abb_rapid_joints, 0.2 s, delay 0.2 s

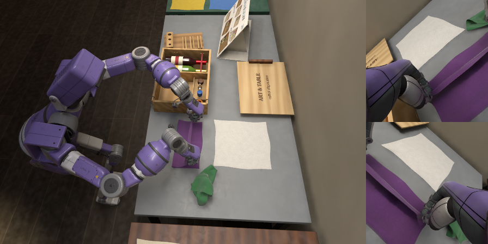R joints 113 30 -64 80 62 -88 36, 638 -123 59, -22 -3 -97, 97 14 -22, 0, tips 16 46 121, 22 56 125, 4 54 124, -12 51 122. L joints 128 30 -89 79 76 -75 43, 642 104 59, -22 3 -98, -97 13 22, 0, tips 16 -44 122, 20 -59 125, 4 -56 125, -12 -52 122. Torso joints 289. Base. Camera 714 -688 1202, -9 56 -83, 100 9 -4
T_ROB_R: MoveAbsJ [113.5,30.0,-64.1,80.3,61.8,-88.2,35.9], vmax, fine, tool0;
T_ROB_R: g_MoveTo 0.0;
T_ROB_R: Set_thumb [16.4,46.0,121.4];
T_ROB_R: Set_index [22.1,56.5,125.5];
T_ROB_R: Set_middle [4.2,54.2,124.0];
T_ROB_R: Set_ring [-12.0,50.7,121.6];
T_ROB_L: MoveAbsJ [128.4,30.0,-88.6,78.7,75.9,-75.3,42.5], vmax, fine, tool0;
T_ROB_L: g_MoveTo 0.0;
T_ROB_L: Set_thumb [16.2,-43.8,121.9];
T_ROB_L: Set_index [20.1,-58.8,125.4];
T_ROB_L: Set_middle [3.8,-55.5,124.6];
T_ROB_L: Set_ring [-12.3,-51.6,121.8];
Set_torso [289.0];
Set_base [0.0,0.0,0.0];

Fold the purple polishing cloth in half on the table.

T_ROB_R: MoveAbsJ [113.0,26.8,-64.9,72.7,60.7,-85.6,32.2], vmax, fine, tool0;
T_ROB_R: Set_thumb [17.5,57.7,116.4];
T_ROB_R: Set_index [19.8,44.8,121.1];
T_ROB_R: Set_middle [4.5,51.3,122.6];
T_ROB_R: Set_ring [-12.0,50.6,121.6];
T_ROB_L: MoveAbsJ [126.2,26.6,-88.7,70.8,76.1,-73.5,38.2], vmax, fine, tool0;
T_ROB_L: Set_thumb [17.3,-57.3,116.2];
T_ROB_L: Set_index [19.8,-45.8,120.5];
T_ROB_L: Set_middle [4.1,-50.9,122.5];
Set_base [0.1,0.2,0.0];
